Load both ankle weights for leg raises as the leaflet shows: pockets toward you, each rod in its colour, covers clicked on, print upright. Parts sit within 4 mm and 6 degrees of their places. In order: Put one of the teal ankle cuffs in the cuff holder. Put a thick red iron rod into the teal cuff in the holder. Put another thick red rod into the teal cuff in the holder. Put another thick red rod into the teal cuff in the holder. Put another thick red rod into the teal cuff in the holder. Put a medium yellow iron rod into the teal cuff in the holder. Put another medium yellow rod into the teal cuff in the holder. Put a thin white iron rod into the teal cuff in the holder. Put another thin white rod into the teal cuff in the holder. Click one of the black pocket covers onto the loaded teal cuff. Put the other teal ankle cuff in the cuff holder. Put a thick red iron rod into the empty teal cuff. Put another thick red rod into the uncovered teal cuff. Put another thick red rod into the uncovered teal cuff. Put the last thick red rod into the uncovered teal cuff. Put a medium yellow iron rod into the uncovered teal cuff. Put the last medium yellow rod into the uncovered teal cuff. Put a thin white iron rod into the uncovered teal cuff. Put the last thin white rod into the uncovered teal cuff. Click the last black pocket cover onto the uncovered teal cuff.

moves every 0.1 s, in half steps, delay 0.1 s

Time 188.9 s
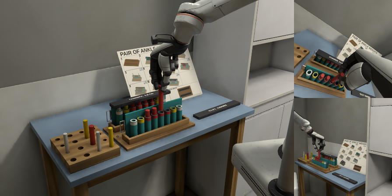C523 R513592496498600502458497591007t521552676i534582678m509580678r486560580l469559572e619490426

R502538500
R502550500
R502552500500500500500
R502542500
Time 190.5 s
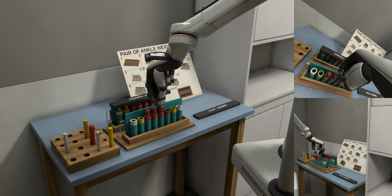C523 R508603493498600502463497593014t521549676i534585678m509583678r486560580l469559572e611490429

R409498452498522498500r499499507l500498505
R409500450498522500500m500501500r500499504l501498508
R409500450498522500500r500500503
R409498450498522500500l501499506
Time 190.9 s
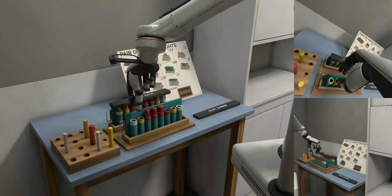C523 R485603481500600502481498598023t521545676i534588678m509589678r486558588l469556581e589496432

R409498450498522500500r500500503l501500503
R409500450498522502500r500500503
R411502452498520502500r500500503
R413506454498520500500
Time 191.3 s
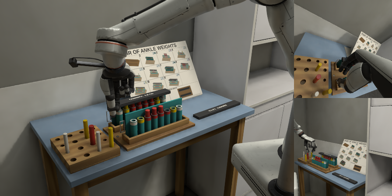C523 R465603470500600501499499600023t521545676i534588678m509589678r486558592l470555584e568506430

R425520462498518500500r500499502
R440534469498514502500
R467540483
R491536495
